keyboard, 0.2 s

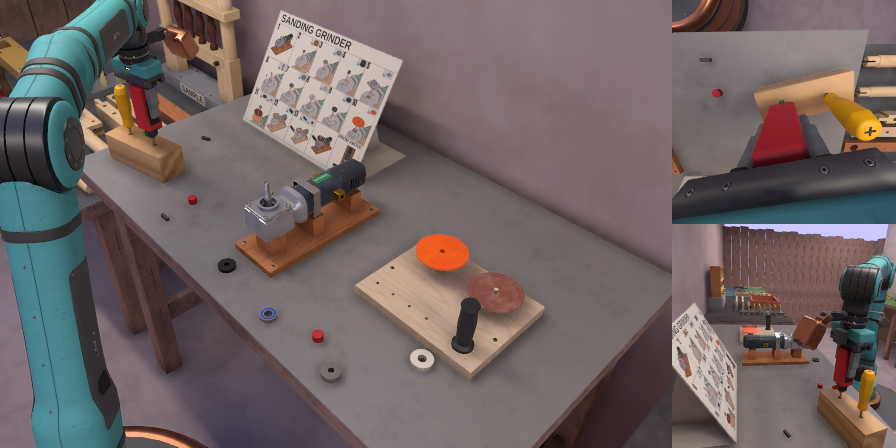R -423 647 1209, 1 100 0, -82 1 58, 42. Base. Camera 810, 0 63 78, 100 0 0

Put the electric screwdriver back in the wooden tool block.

> f1 z24
